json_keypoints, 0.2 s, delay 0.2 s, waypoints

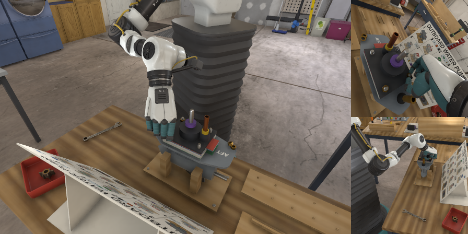R 418 -460 191, 0 0 -100, 92 -38 0, 4, tips 17 32 106, 18 59 108, 6 43 74, -10 40 66, -21 39 59. Base. Camera 781 -631 562, -70 38 -61, 47 88 1
{"arm": {"points": [418.1, -459.6, 311.0, 406.9, -455.1, 191.0, 429.5, -464.4, 191.0], "thumb": [17.3, 31.9, 106.3], "index": [18.1, 59.4, 108.4], "middle": [6.3, 43.3, 74.1], "ring": [-9.8, 40.1, 66.2], "little": [-21.0, 39.5, 59.5]}, "base": [0.0, 0.0, 0.000]}

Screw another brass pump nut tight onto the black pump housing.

{"arm": {"points": [415.2, -458.2, 310.9, 410.2, -449.4, 191.0, 420.3, -466.7, 190.9], "thumb": [19.5, 48.7, 99.1], "index": [20.9, 44.5, 100.0], "middle": [6.4, 43.3, 68.8], "ring": [-9.7, 40.1, 61.0], "little": [-20.1, 39.5, 56.0]}, "base": [0.0, 0.2, 0.000]}
